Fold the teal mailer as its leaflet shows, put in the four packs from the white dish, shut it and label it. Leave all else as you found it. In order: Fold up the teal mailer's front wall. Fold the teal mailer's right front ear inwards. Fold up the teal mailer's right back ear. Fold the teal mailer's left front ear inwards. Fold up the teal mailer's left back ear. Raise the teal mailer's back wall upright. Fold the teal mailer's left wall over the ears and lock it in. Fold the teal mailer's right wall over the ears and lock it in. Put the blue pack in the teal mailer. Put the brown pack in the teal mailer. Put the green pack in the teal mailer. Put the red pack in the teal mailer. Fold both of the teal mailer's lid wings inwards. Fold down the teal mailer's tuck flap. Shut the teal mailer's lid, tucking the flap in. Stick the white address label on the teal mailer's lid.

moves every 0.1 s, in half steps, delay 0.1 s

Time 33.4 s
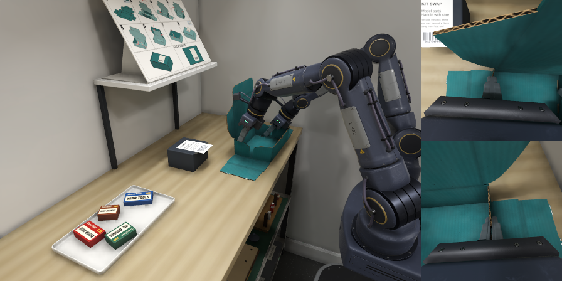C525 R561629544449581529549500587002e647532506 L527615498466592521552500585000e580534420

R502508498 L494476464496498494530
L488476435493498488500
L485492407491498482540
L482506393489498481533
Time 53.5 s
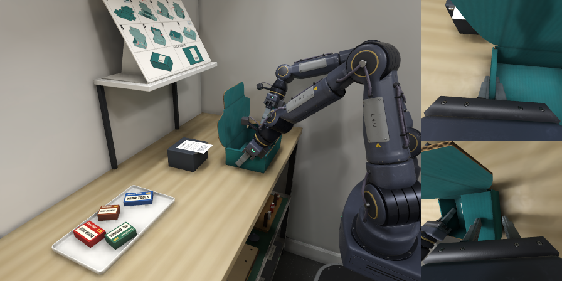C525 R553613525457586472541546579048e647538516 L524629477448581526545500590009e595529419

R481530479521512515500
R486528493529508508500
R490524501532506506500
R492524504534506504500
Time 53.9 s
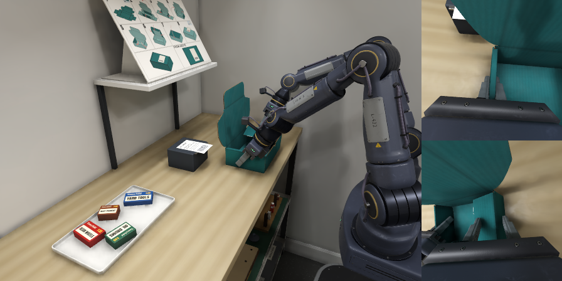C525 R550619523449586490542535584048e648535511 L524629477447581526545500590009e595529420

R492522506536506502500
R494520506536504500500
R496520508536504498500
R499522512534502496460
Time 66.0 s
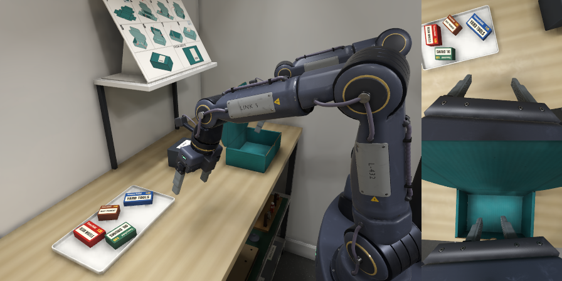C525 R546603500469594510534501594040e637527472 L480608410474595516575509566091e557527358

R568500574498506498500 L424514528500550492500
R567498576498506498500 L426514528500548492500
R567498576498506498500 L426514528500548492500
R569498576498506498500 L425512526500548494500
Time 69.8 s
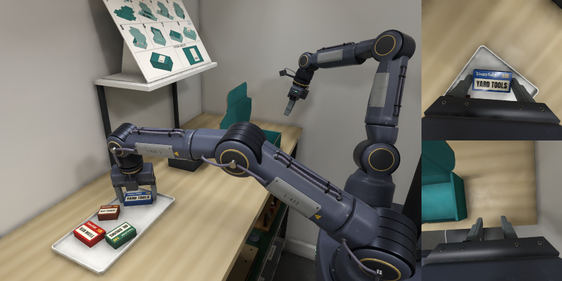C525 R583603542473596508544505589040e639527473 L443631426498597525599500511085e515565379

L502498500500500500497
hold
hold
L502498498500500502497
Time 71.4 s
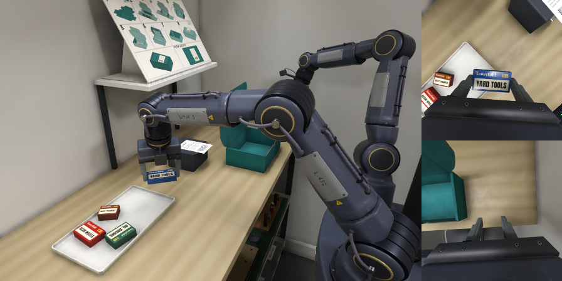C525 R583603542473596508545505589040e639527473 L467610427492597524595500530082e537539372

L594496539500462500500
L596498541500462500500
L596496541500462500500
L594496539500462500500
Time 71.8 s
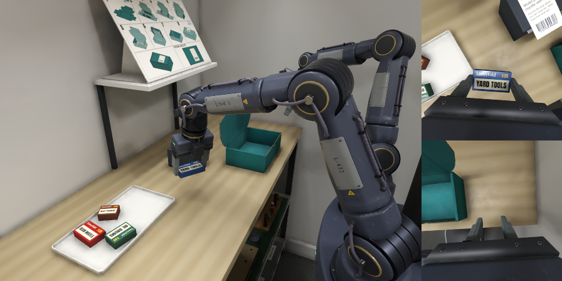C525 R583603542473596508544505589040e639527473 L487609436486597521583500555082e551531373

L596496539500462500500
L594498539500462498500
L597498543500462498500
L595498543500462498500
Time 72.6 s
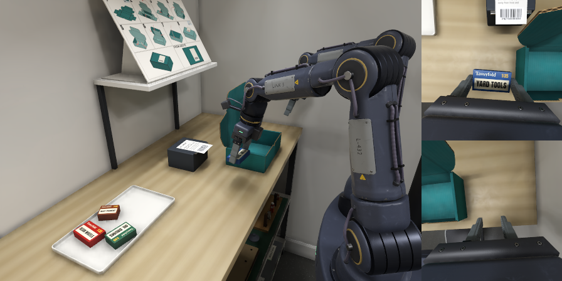C525 R583604542473596508545505589040e639527473 L525608456478597511548501588082e574528384

L559498589502492500500
L553498591
L554500597
L550500595
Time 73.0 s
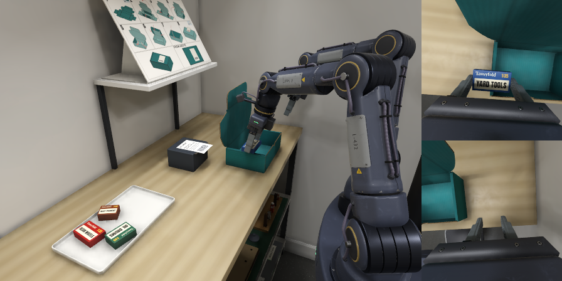C525 R583604542473596508545505589040e639527473 L537608476477597511545500589082e579534399

L547498593
L550498595
L547500593
L545514588
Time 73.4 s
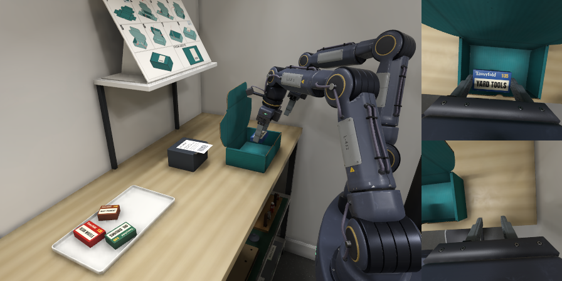C525 R583604542473596508545505589040e639527473 L547609496478597511545500589082e581546414

L538530576
L525554545
L509572516
L500568500
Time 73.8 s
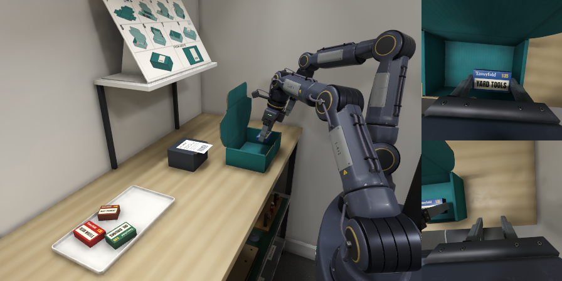C525 R583604542473596508544505589040e639527473 L552619507478597511545500589082e582556423

L500558496
L502546496
L502538498
L500522498
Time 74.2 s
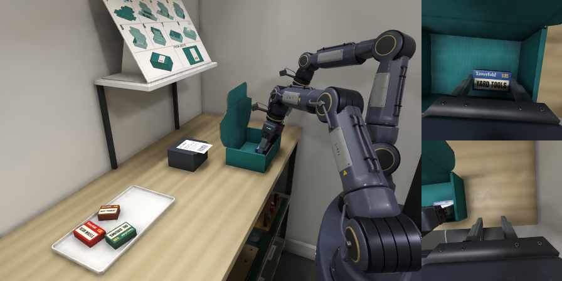C525 R583604542473596508544505589040e639527473 L552630507478597511545500589082e583558425

hold
hold
hold
L500500498500500500511
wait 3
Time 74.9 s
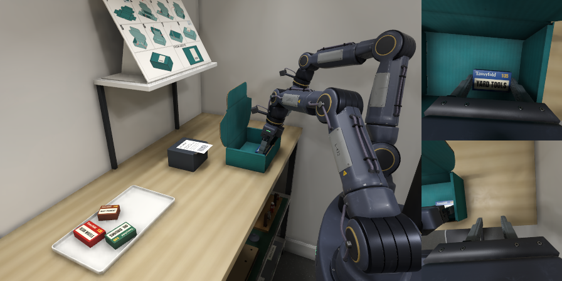C525 R583604542473596508544505589040e639527473 L552631506478597511545500589088e583558425

hold
hold
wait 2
L502492498
L502462498
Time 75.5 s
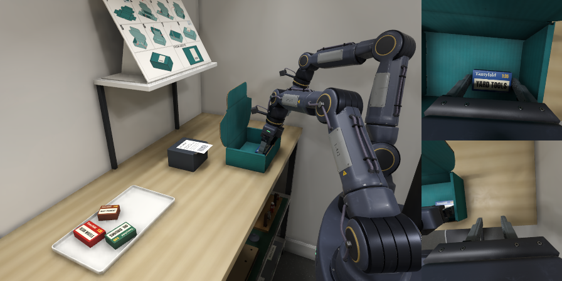C525 R583604542473596508544505589040e639527473 L552631507478597511545500589093e583558425

L502428496
L500406494
L495404488500500500492
L479430457e498460468
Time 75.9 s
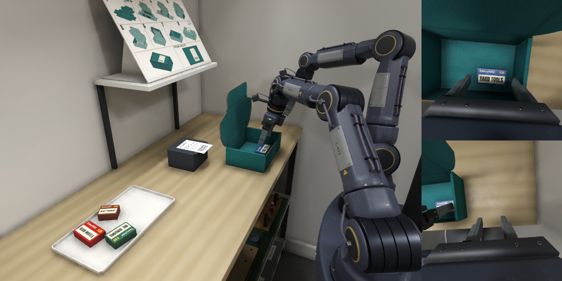C525 R583604542473596508544505589040e639527473 L552614506478597511545500589093e582555422

L464460424500500498483e499436444
L454484402
L450494395498498498474
L450500395498498498500
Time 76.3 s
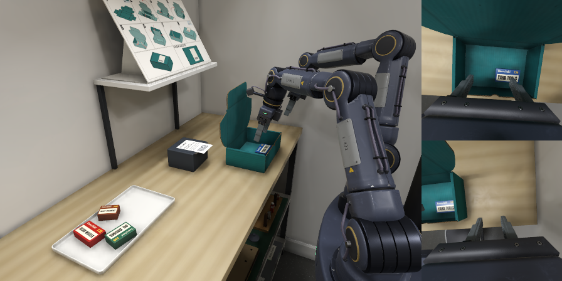C525 R583603542473596508544505589040e639528473 L543609488479597511545500589068e581541408

L450500397498500498490
L450500395
L450498395498500498493
L446498401498498498500
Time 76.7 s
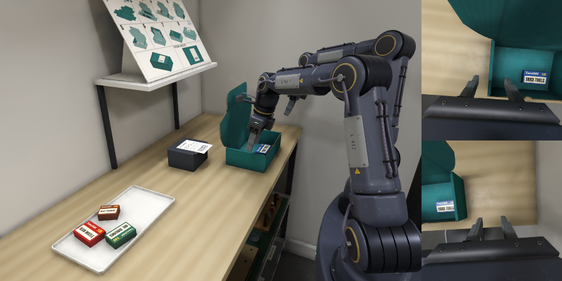C525 R583603542473596508544505589040e639528473 L532609467480597510545500589051e576531393

L438500403498496498497
L429502410500492500500
L419502419500490502500
L410502431500486502500
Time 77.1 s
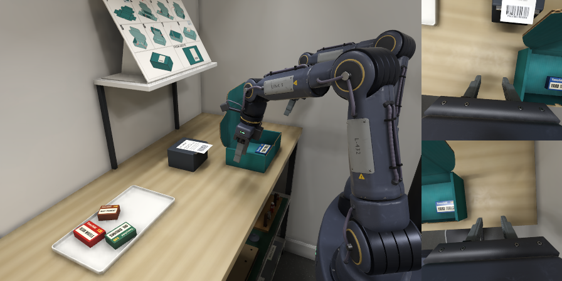C525 R583603542473596508544505589040e639528473 L517610449480598509541500591048e571528381

L406502439500484504500
L400502442500482504500e470506502
L401502444500482504500
L398502442500482504500
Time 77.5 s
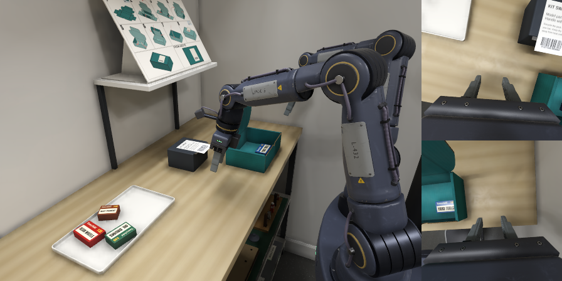C525 R583603542473596508544505589040e639527473 L497611437477597507529501596048e564529381

L401504444500482506500
L398502442500482506500
L403502446502482504500
L403502444502482504500
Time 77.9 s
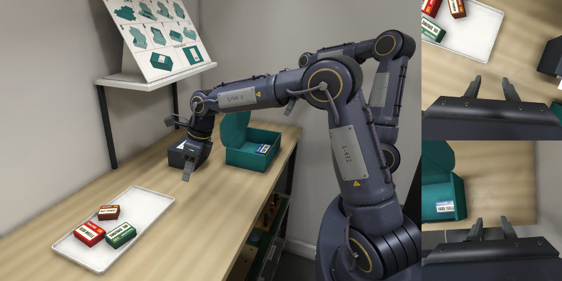C525 R583604542473596508544505589040e639527473 L476611426474596504517501599048e554532382

L398504442500482506500
L401504444500482506500
L401502444500482504500
L398502442502482504500
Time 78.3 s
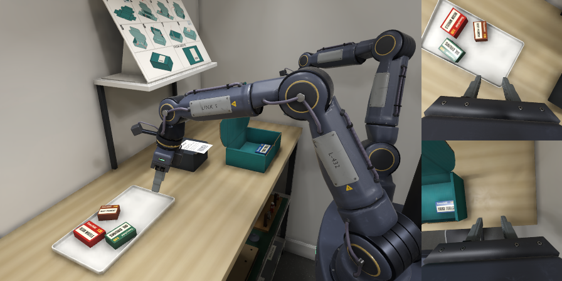C525 R583603542473596508544505589040e639527473 L455612414471596500504501600048e542539383

L405504445502484504500
L417502451500486504500
L436500464500488504500
L465500480
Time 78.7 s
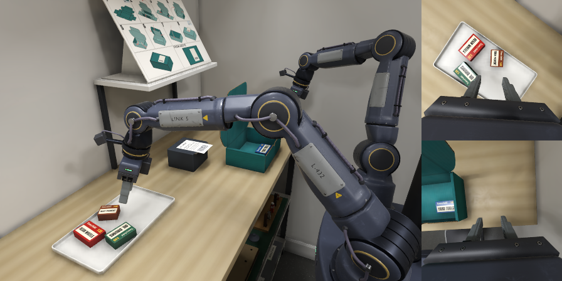C525 R582603542473596508544505589040e639527473 L437613405469595498493500600048e530548383

hold
L502498500500500502500
hold
hold
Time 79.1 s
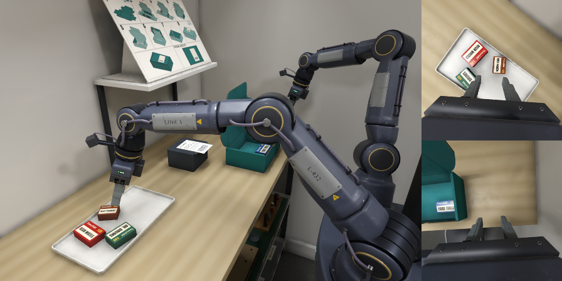C525 R583603542473596508544505589040e639527473 L436613404468595497492500600048e529549383

L482514505
L465530514
L457542519
L459542518
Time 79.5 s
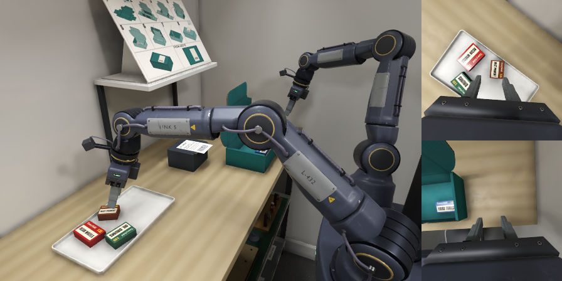C525 R582604542473596508544505589040e639527473 L430618406468595497492500600048e524556385

L471542512
L482544507
L494540502
L500538500
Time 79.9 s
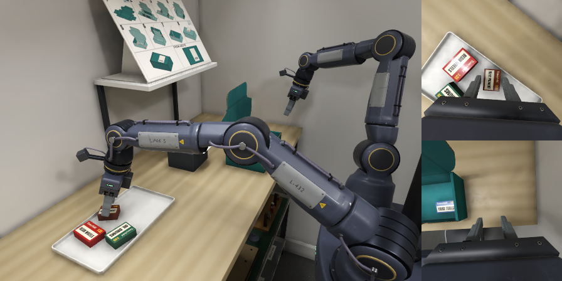C525 R583603542473596508544505589040e639527473 L425628409468595497492500600048e519564387

L502522498
hold
hold
L502496498500500500497
hold
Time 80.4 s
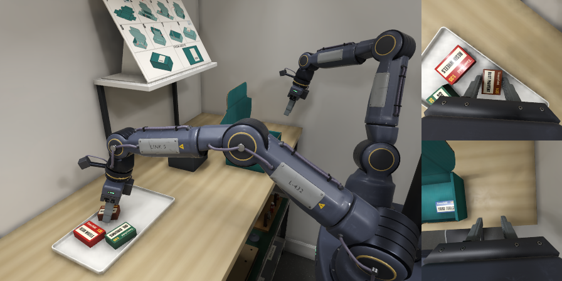C525 R583603542473596508544505589040e639527473 L425631408468595497492500600048e519564387

hold
hold
hold
L502500498500500500497
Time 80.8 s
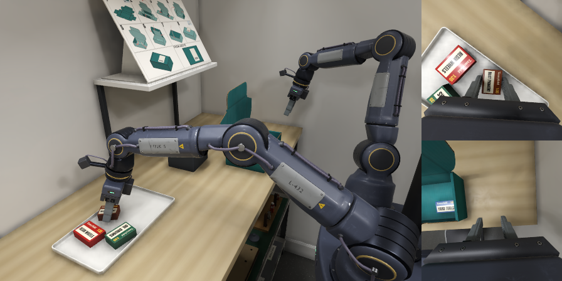C525 R583603542473596508544505589040e639527473 L425631408468595497492500600045e519564387

hold
L500498500500500500497
L500498500
L502498498500500500497
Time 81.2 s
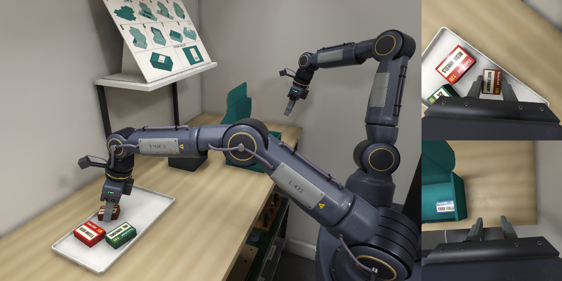C525 R583603542473596508544505589040e639527473 L425631409468595497492500600040e518565387

hold
hold
hold
hold
L516470491
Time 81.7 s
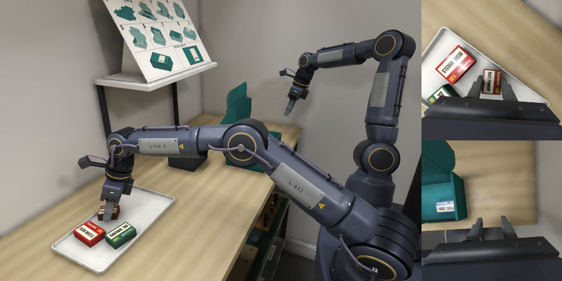C525 R583603542473596508544505589040e639527473 L425631408468595497492500600039e519565387

L531440484
L545416483
L551422487500502500500e550438491
L566432502500506500500
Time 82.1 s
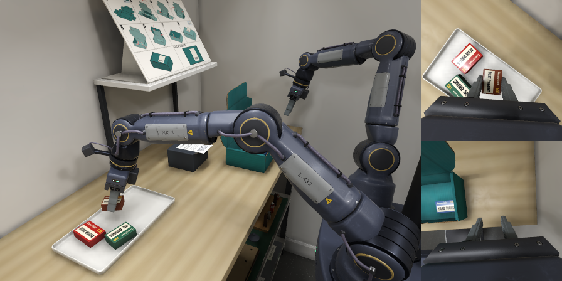C525 R583603542473596508544505589040e639527473 L433616406468595498493500600039e527552384

L581450521500510500500
L594470541500514500500
L601486552500518500500
L599496556500518498500
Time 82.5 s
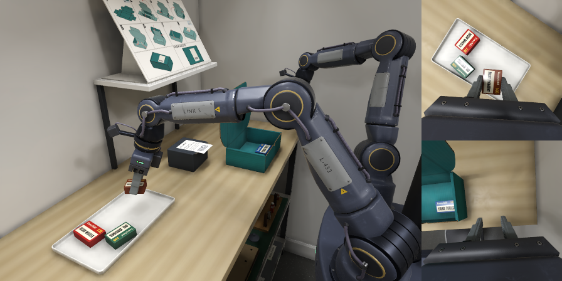C525 R583603542473596508545505589040e639527473 L452610413467594501502500600039e542539383

L600496558500518498500
L598496558500518500500
L600498558500518500500
L600498558500518500500
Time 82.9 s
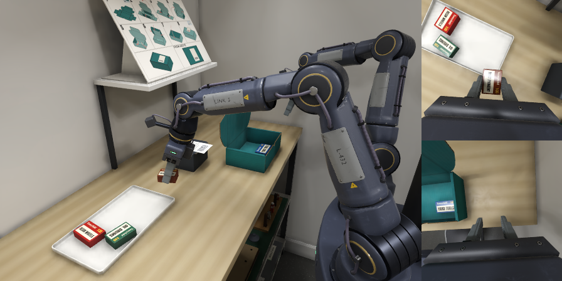C525 R583603542473596508544505589040e639527473 L472609426468594505516500599039e555532382

L598498558500518498500
L600496558500520498500
L599496556500518498500
L602496558500518500500
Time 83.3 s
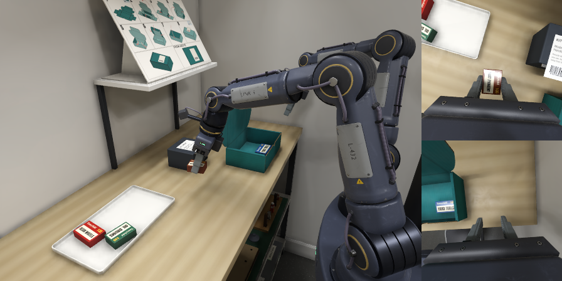C525 R583604542473596508544505589040e639527473 L493609438469595509529500596039e564529381

L600498558500518500500e545492507
L598498562502518500500e543496514
L590498567502516500500
L583498579500514500500
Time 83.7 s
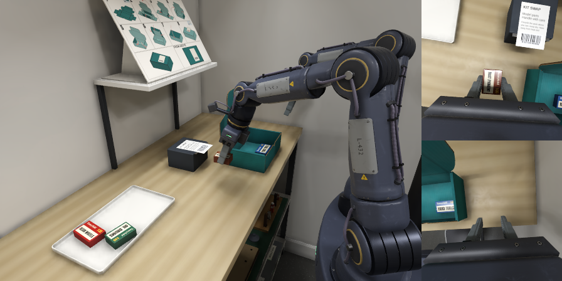C525 R583604542473596508545505589040e639527473 L513609452470594513541500591039e573528383

L569498588500510498500
L556498599
L544498602
L540498608
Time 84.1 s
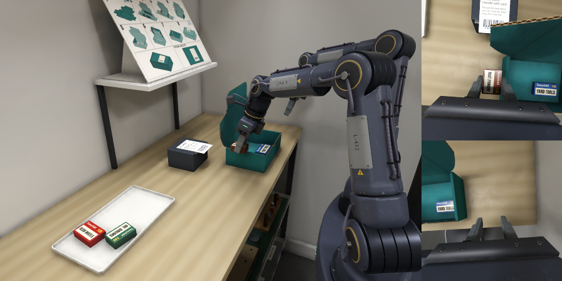C525 R583604542473596508545505589040e639527473 L525608472471595514544500590039e577533396

L536498604
L536498608
L534500604
L534506602
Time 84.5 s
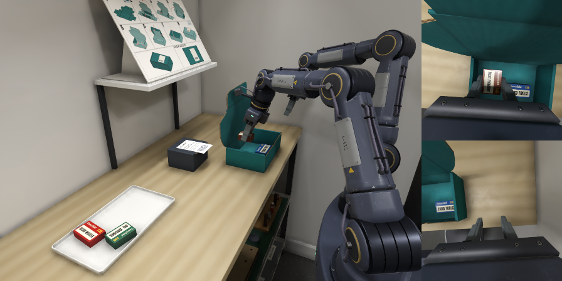C525 R583603542473596508545505589040e639527473 L533609495471595514544500590039e577545413

L531518590
L519548559
L507572524
L502574502
